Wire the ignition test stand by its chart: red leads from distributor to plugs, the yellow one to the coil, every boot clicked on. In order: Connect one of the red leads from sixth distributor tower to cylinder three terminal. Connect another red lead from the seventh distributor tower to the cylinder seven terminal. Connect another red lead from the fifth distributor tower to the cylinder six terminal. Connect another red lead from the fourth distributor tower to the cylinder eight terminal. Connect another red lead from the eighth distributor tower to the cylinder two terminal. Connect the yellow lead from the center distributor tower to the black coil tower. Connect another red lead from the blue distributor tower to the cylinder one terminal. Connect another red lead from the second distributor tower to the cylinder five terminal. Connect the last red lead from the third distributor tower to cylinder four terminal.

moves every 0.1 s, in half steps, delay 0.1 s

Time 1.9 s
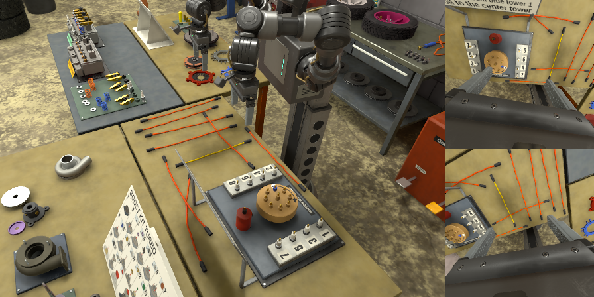C543 R479664560500600500467500594110e519588622 L517660470500600500467500595110e579593482

hold
B496500500
B486500500
B473500500
B460500500
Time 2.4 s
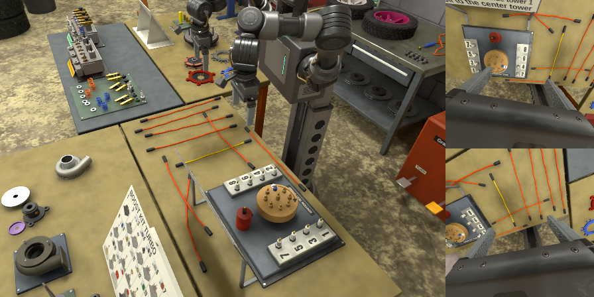C543 R481664561501600500467500594110e521588623 L519661470500600500467500595110e581593483

B450500501
B442500501
B437500501
B435500500
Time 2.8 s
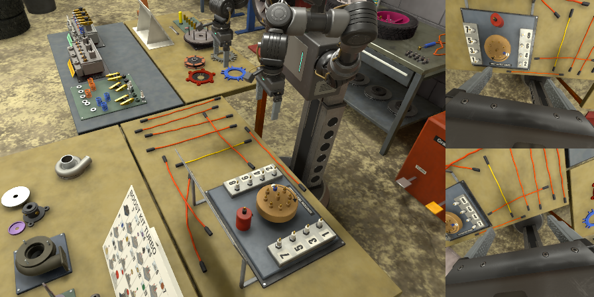C543 R504664569500600500467500594110e540588629 L542660478500600500467500594110e600593490

B438500500
B443500500
B451500500
B461500500
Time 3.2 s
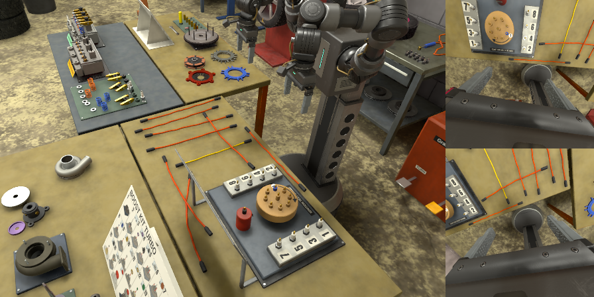C543 R528663577500600500467500594110e565588638 L566660486500600499467500594110e625593498

B474500501
B488500501
B497500505
B501500514
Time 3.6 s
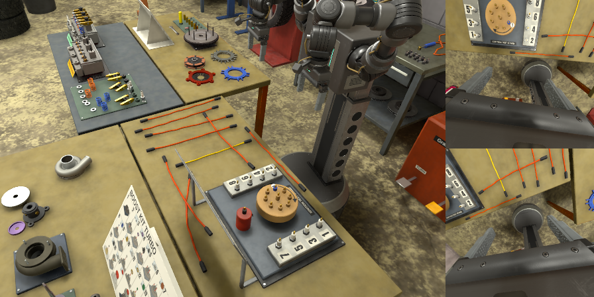C543 R538663580500600500467500594110e576588642 L576659490499600499467500594110e637593502

B501500527
L506498499 B500500540
R510496498 B500500551
L510498498 B500500560
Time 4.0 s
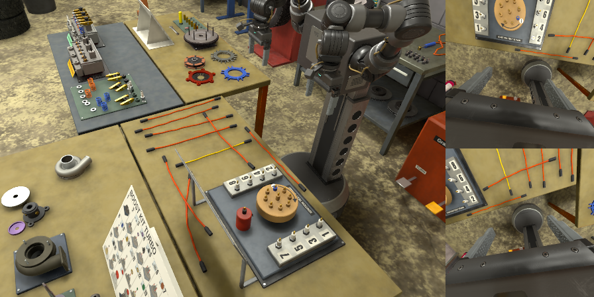C543 R541664570500600500459500591110e575588637 L587660483500600499459501591110e645593501

R502500498 B500500567
R498502498 B500500573
B500500577
B500500579
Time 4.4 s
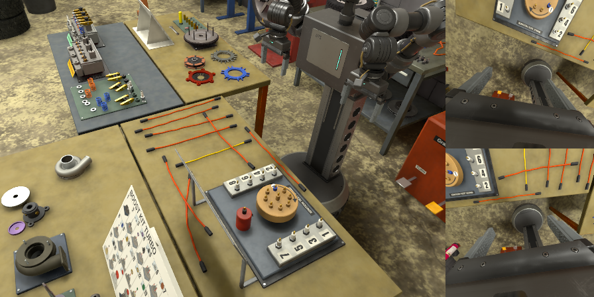C543 R555664548500600500441500581110e575589622 L618660473500600500441500581110e670593503

R504498501 B500500579
B500500577
L500500502 B500500573
B500500566
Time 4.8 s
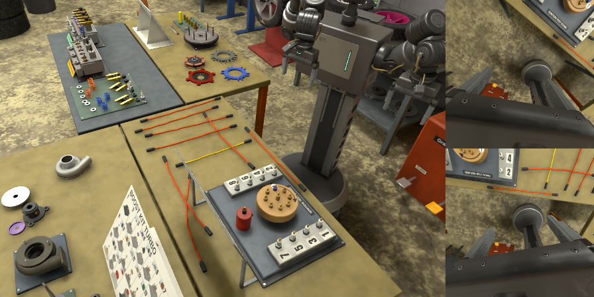C543 R577664528500600500424500565110e578589604 L655660469500600500424500565110e698593510

B500500558
B500500548
R497500503 L496498501 B500500537
B500500526
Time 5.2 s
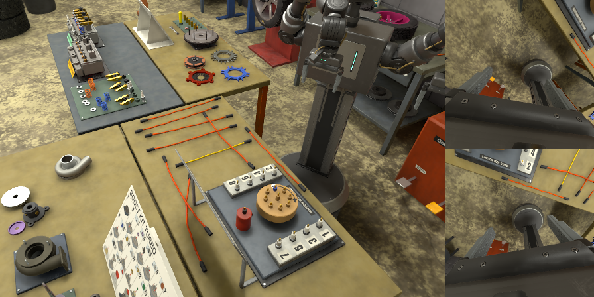C543 R594664518500600500415500552110e584589592 L680660472500600500415500552110e718593520

B500500514
R494500501 L494500499 B503500502
B512500493
R496500499 B525500485
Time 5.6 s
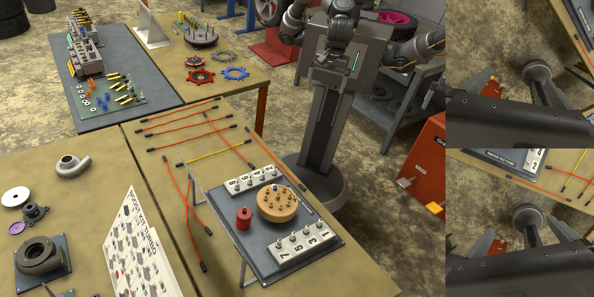C543 R597663516500600500413500549110e585588588 L685660473500600499413500549110e723593524

B538499478
B548499473
B556498469
L493502497 B561498467
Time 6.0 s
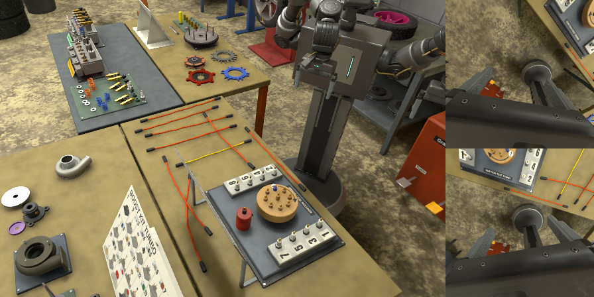C543 R580664505500600500416500555110e575588580 L666660456500600500416500555110e709593507

B566498464
R497500503 B566498466
B565498464
L498500498 B559498467
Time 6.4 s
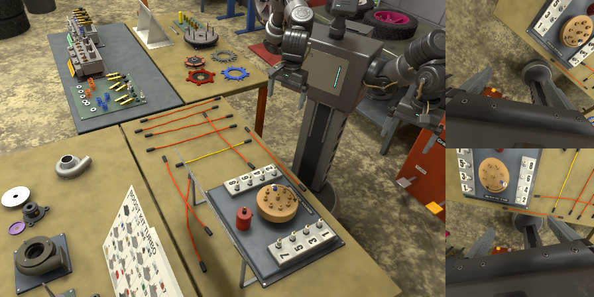C543 R553664490500600500423500563110e556588565 L632660432500600500423500563110e682593479

B553498471
L503496505 B544499477
B533499483
R507496505 L510496506 B521500489
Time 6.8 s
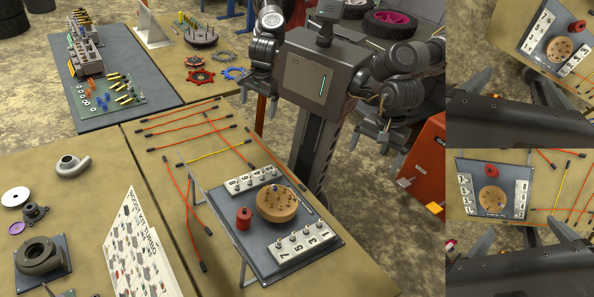C543 R528664479500600500428500570110e537588553 L602660415501600500429500570110e653593454

hold
hold
hold
hold
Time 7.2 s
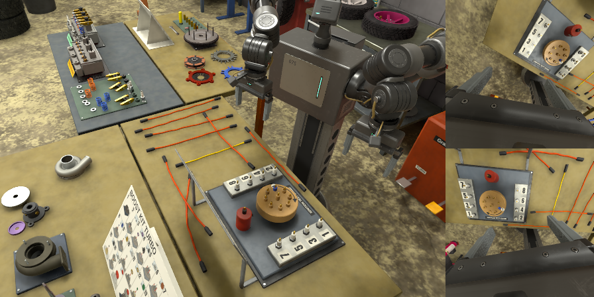C543 R527664478500600500429500570110e535588552 L601660414500600500429500570110e651593452

hold
R495502497
hold
hold
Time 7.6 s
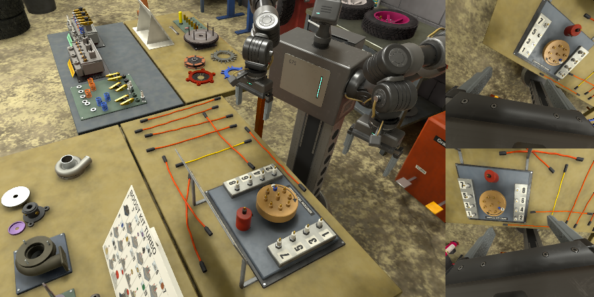C543 R527664478500600500429500570110e535588552 L601660414500600500429500570110e651593453

hold
hold
hold
R498498498 L498498498
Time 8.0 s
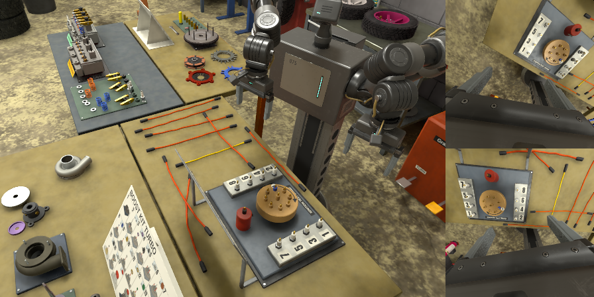C543 R527663479500600500429500570110e535588552 L601660414500600500429500570110e651593453

R500490500e500490500 L500490500e500490500
R500478502e500478500 L500478502e500478500
R500466502e500466500 L500466502e502466500
R500458502e500458500 L500456502e500458500
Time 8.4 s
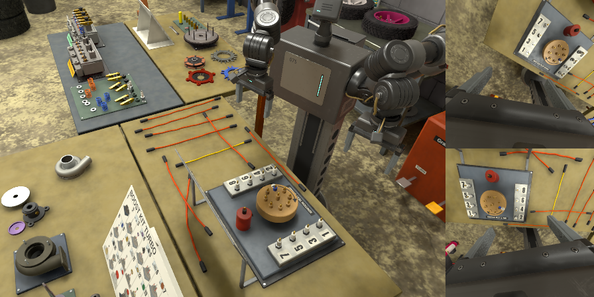C543 R527661478500600500429500570110e535586552 L601657414500600500429500570110e651591453

R500448500e502454502 L500448500e497452503
R500446500e502454502 L500446500e495450505
R500448500e502454502 L500448500e497452505
R500452502e500454500 L500452500e498454500
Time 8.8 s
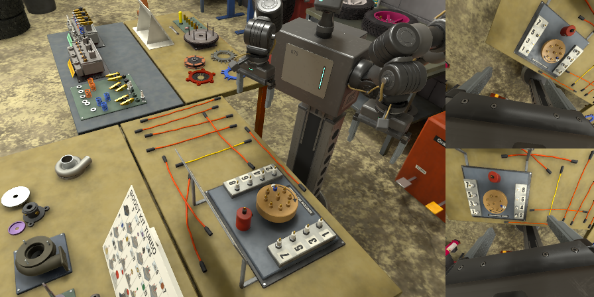C543 R527650478500600500429500570110e536578552 L601647414500600500429500570110e650582453

R500454502e500454500 L500454500e500456500
R500458500e498456500 L500458500e502458498
R500458500e500456500 L500458500e502456500
R500456500e500456500 L500456500e500456500
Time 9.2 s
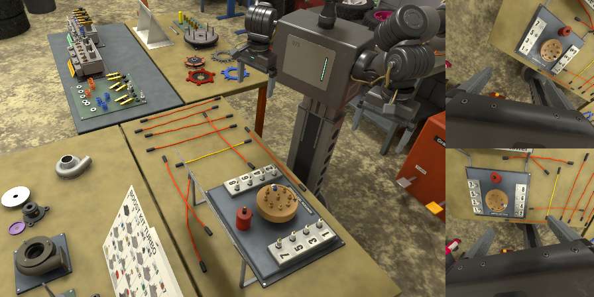C543 R527641478500600500429500570110e536568552 L601637414500600500429500570110e650573453

R498456500e500456500 L500456502e500456500
R498456502e500456500 L498456502e500456500
R500456502e500456500 L498454500e500456500
R500458500e500456500 L500456500e500456498
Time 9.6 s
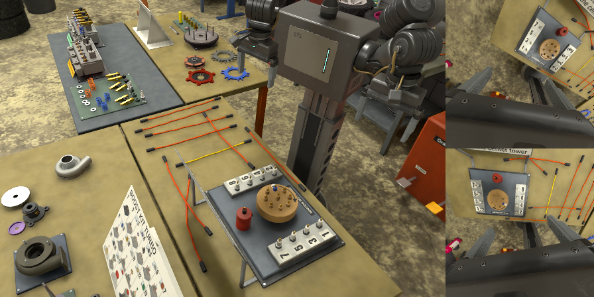C543 R527632479500600500429500570110e536559552 L601628414500600500429500570110e650564453

R500456500e500456500 L500456500e500456500
R500456500e500456500 L500458500e502456500
R500456500e500456500 L500456500e500456500
R500456500e500456500 L500456502e500456500
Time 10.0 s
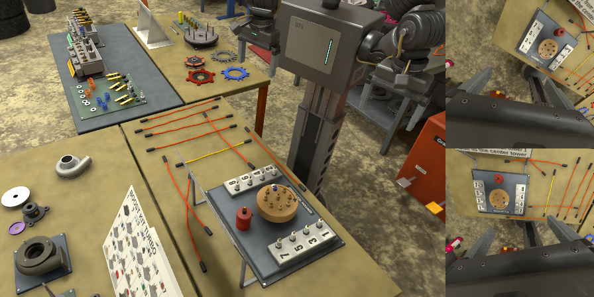C543 R527622478500600500429500570110e536548552 L601618414500600500429500570110e650553453

R500456502e500456500 L500456502e500456500
R500458502e498458500 L500458502e502458500
R500462500e498458498 L500462500e503460497
R500472500e495462497 L500472500e505466493
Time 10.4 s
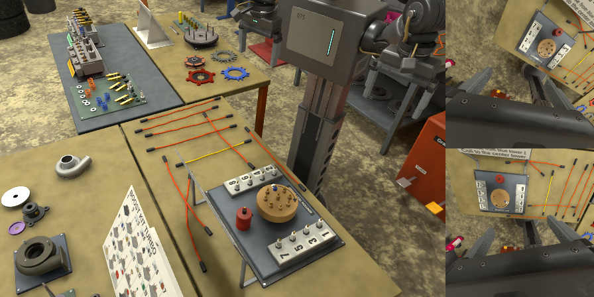C543 R527614479500600500429500570110e536542552 L601611414500600500429500570110e650546453

R500484500e498474498 L500484500e505478493
hold
hold
hold
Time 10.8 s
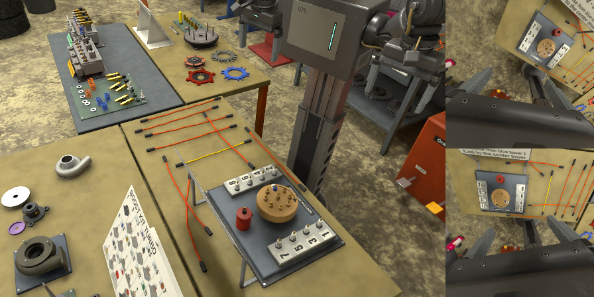C543 R527612478500600500429500570110e535536552 L601608414500600500429500571110e651541452

hold
hold
hold
R502502500500500498500
R503508497499502496500
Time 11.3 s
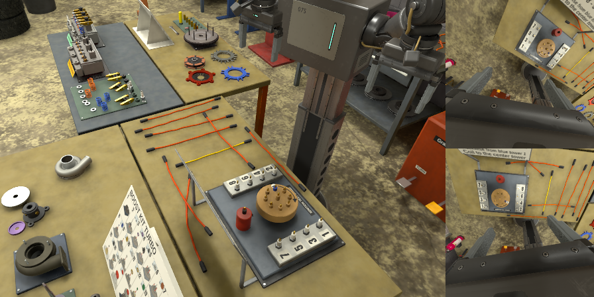C543 R527612479500600500429500570110e535536552 L601608414500600500429500570110e651541452

R507516492498502492500
R510522490497504488500
R516526488497504484500
R519532486496506482500e447524491
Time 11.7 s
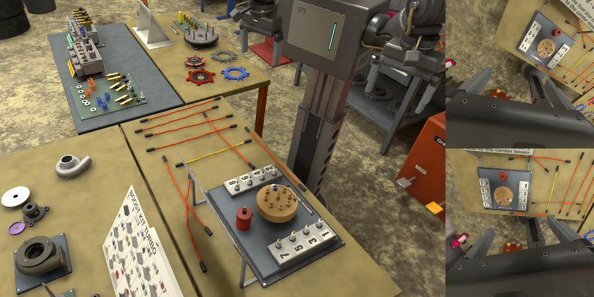C543 R529616476508600498431507572110e529539550 L601608414500600500429500570110e651541452

R523534483493510479500e436530489
R525538482494512475500e426536492
R525536482494514473500e423542492
R524536480493516469500e414552492
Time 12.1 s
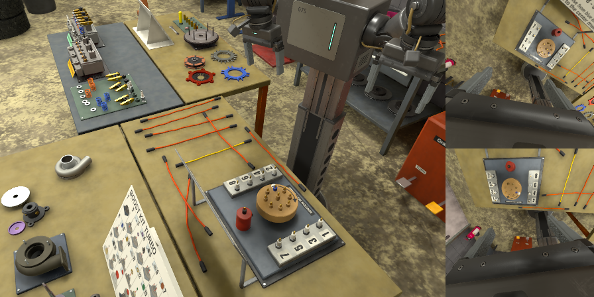C543 R534622473521598494437518576110e520543549 L601608414500600500429500570110e651541452

R524534478493520467500e409562495
R520532477494524462500e405572498
R516526478493530460500e404582503
R505522478495534460500e404590509
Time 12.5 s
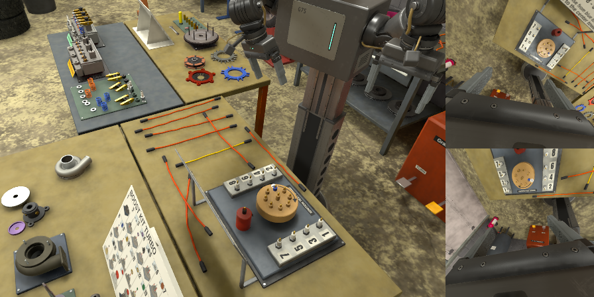C543 R538629469542589485456535583110e502556547 L601608414500600500429500570110e651541452

R493520479497538460500e403602515
R479520480497540460500e407612522
R463520481499544457500e411622532
R446522485501550457500e417626543
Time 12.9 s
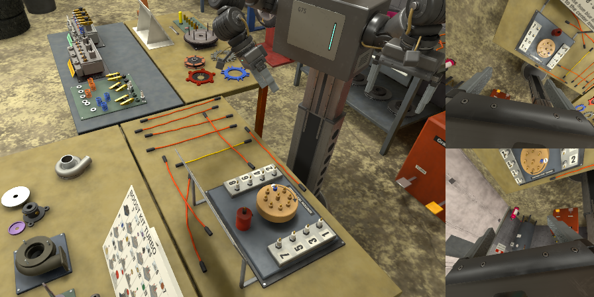C543 R536633464559574469491544589110e483575550 L601608414500600500429500570110e651541452

R426526490505554458500e424630554
R407534498507558459500e434632564
R391544507510560461500e443634574
R375556519510562463500e453634586
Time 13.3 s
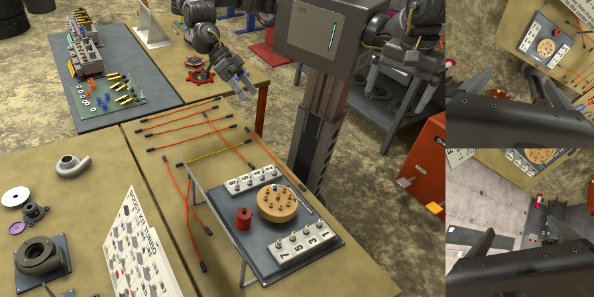C543 R520639463562558448537537585110e468601560 L601608414500600500429500570110e651541452

R364568534513564466500e465628594
R353578551518566469500e476614606
R349584566518566471500e487604609
R347592585521566475500e496594613
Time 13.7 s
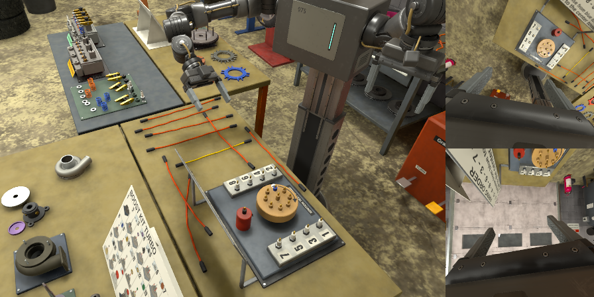C543 R492654470546551428578515561110e460627579 L601608414500600500429500570110e651541452

R349598605522566479500e505584616
R355598622525566484500e512570620
R362596637526566488500e516552621
R369588648525562491500e521540616
